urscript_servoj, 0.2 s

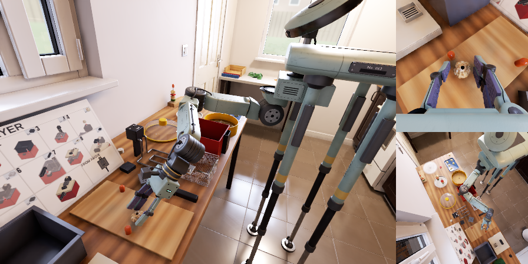R joints -19 97 -94 98 57 -70 -106, 526 615 47, 41 52 -75, 78 -62 0, 51. Torso joints 618. Base. Camera 248 925 546, 29 -83 -48, -93 -37 7
servoj([-0.3319, 1.6932, -1.6419, 1.7082, 0.9865, -1.2151, -1.8487])
rq_move(147)
set_torso([0.618])
set_base([0.000, 0.000, 0.0000])

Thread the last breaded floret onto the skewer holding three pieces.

servoj([-0.3323, 1.6875, -1.6466, 1.7067, 0.9789, -1.2115, -1.8473])
